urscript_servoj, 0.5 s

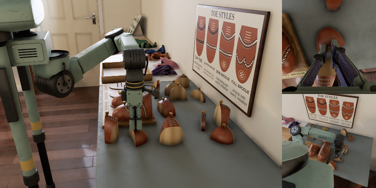R joints -41 105 76 136 70 88 -79, 498 -163 869, 0 0 -100, -31 -95 0, 10. Torso joints 593. Base. Camera 309 -907 1312, 25 89 -39, 96 -28 -1
servoj([-0.7086, 1.8344, 1.3300, 2.3806, 1.2190, 1.5402, -1.3850])
rq_move(235)
set_torso([0.593])
set_base([0.000, 0.000, 0.0000])

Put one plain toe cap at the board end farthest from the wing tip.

servoj([-0.7157, 1.8683, 1.2466, 2.3455, 1.1371, 1.5824, -1.3675])
rq_move(254)
